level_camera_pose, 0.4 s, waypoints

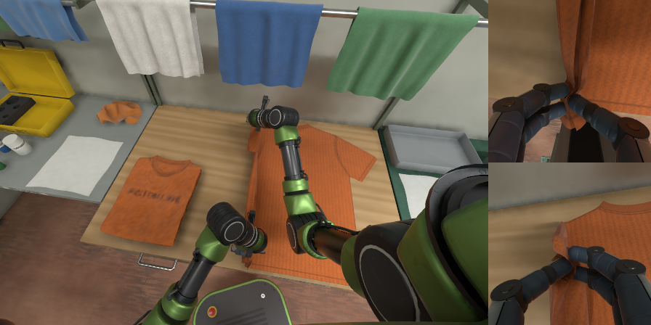R 61 644 652, 4 78 63, 98 8 -16, 0, tips 0 -6 141, 12 7 144, -12 6 143. L 9 719 165, -9 100 1, 98 9 -16, 0, tips 0 7 142, 12 -9 145, -12 -9 145. Base. Head -15 55. Camera 1583, 0 82 57, 100 0 0
R515661413504578563598508484000t500500500i500500500m500500500 L502680291491600501598509484000t500500500i500500500m500500500 B500500500 E500500

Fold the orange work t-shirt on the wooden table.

R531660411497576565597518484000t500515492i500487494m500489494 L507679290482598503597518484000t500484492i500515493m500515494
